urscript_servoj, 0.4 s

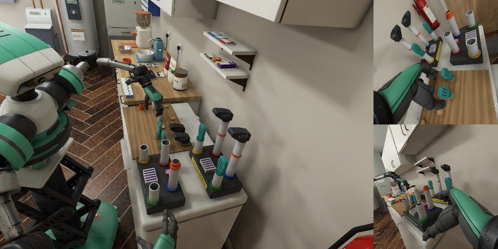R joints 47 42 -19 50 128 -95 -38, 516 -286 178, -35 82 -45, 71 54 45, 96, tips 15 -12 123, 21 106 124, 4 106 125, -13 107 122, -28 104 102. L joints 61 95 -51 120 101 -57 -10, 425 325 213, 0 0 -100, -82 57 0, 67, tips 15 -6 125, 24 -88 125, 6 -88 125, -10 -40 66, -21 -40 59. Torso joints 295. Base. Camera 551 -626 857, 6 80 -60, 99 2 12
servoj([0.8238, 0.7268, -0.3340, 0.8770, 2.2376, -1.6641, -0.6636]) # right
rq_move(0) # right
set_thumb([0.015, -0.012, 0.123]) # right
set_index([0.021, 0.106, 0.124]) # right
set_middle([0.004, 0.106, 0.125]) # right
set_ring([-0.013, 0.107, 0.122]) # right
set_little([-0.028, 0.104, 0.102]) # right
servoj([1.0683, 1.6545, -0.8889, 2.0919, 1.7655, -1.0019, -0.1711]) # left
rq_move(77) # left
set_thumb([0.015, -0.006, 0.125]) # left
set_index([0.024, -0.088, 0.125]) # left
set_middle([0.006, -0.088, 0.125]) # left
set_ring([-0.010, -0.040, 0.066]) # left
set_little([-0.021, -0.040, 0.059]) # left
set_torso([0.295])
set_base([0.000, 0.000, 0.0000])

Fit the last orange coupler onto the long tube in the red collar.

servoj([1.1135, 1.9246, -1.1386, 1.9575, 2.0902, -0.8968, -0.6613]) # left
rq_move(76) # left
set_little([-0.022, -0.040, 0.059]) # left
set_base([0.000, 0.000, -0.0001])
